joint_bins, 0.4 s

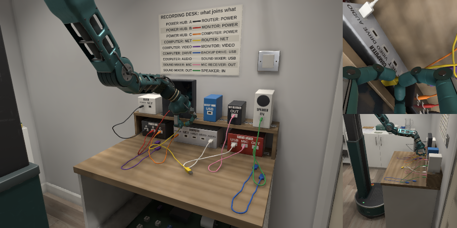R joints -1 29 54 -46 -53 -94, 636 -53 105, 31 -1 -95, -47 87 -16, 10, tips 0 -17 137, 6 4 130, -14 8 137. Torso joints 829. Base. Camera -258 -480 430, 85 46 -26, 47 -88 -2

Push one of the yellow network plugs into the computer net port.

128 113 149 131 124 123 0 128 128 128 128 128 128 128 128 128 128 128 128 128
